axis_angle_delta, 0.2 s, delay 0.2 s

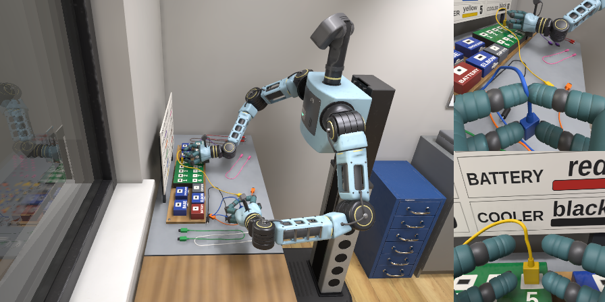R 626 -183 83, 99 2 -11, 1 -100 -3, 19, tips 19 -18 109, 19 17 109, -19 18 109, -19 -18 109. L 402 252 137, 23 -95 -22, -91 -29 29, 0, tips 19 5 109, 19 -7 109, -19 -12 107, -19 13 108. Base. Camera 524 1173 854, -7 -87 -48, -100 6 4

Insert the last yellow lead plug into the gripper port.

right position: -7.7 0.0 2.5; rotation: 0.18 -0.98 -0.13 0.3; gripper: 2.1; thumb: 0.0 0.0 0.0; index: 0.0 0.1 0.0; middle: 0.0 0.0 0.1; ring: 0.0 -0.1 0.0
left position: -0.1 0.0 0.0; rotation: -0.38 -0.89 -0.23 0.1; thumb: 0.0 -0.8 -0.6; index: 0.0 1.2 -0.9; middle: 0.0 0.9 -0.6; ring: 0.0 -0.9 -0.6
base: 0.0 0.0 0.0
